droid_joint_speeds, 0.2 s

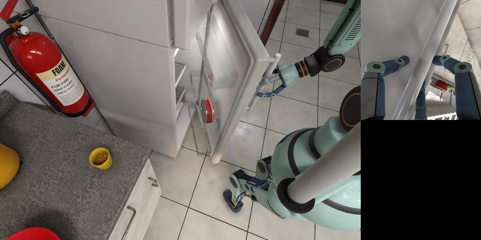R joints 35 38 139 -100 -58 -94, 302 12 884, 30 76 -58, -93 37 1, 49, tips 0 -33 146, 28 16 147, -27 16 146. Torso joints 288. Camera -58 523 1510, 47 -21 -86, -41 -91 0

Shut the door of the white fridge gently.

[-0.16, -0.01, 0.03, 0.16, 0.01, -0.01, 0.72, 0.000, 0.016, 0.000, -0.015, -0.009, 0.000, 0.014, -0.009, -0.001, 0.000]
